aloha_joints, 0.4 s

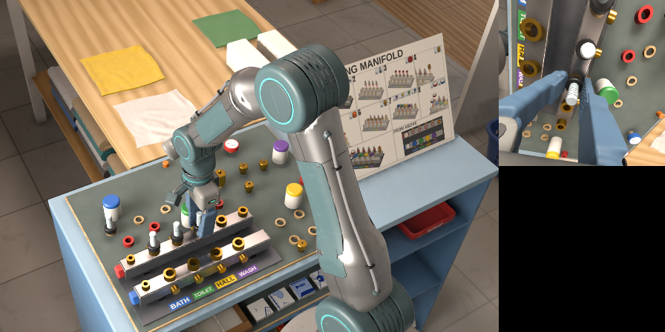R joints -9 25 120 1 35 97, 484 78 80, 0 1 -100, 100 2 0, 25. Torso joints 214. Base. Camera -330 502 1172, 59 -40 -70, -52 -85 5
[-0.164, 0.430, 2.091, 0.019, 0.611, 1.697, 0.28, 0.214, 0.000, 0.000, 0.000]

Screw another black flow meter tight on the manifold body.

[-0.150, 0.424, 2.103, 0.005, 0.616, 2.581, 0.20, 0.214, 0.000, 0.000, 0.000]
